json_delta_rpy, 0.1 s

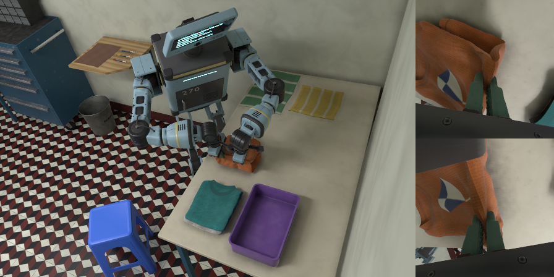R 453 -12 867, -12 24 -96, 72 -65 -25, 7. L 523 62 866, -26 8 -96, 72 -65 -25, 7. Base. Camera 1556 -263 2118, -70 12 -70, 30 94 -13

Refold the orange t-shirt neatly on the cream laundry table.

{"right": {"position": {"x": 4.9, "y": -3.8, "z": -5.5}, "rotation": {"roll": 0.0, "pitch": 0.2, "yaw": 0.0}, "grip": 0.05}, "left": {"position": {"x": 4.9, "y": -4.4, "z": -5.4}, "rotation": {"roll": 0.1, "pitch": 0.2, "yaw": 0.0}, "grip": 0.05}}
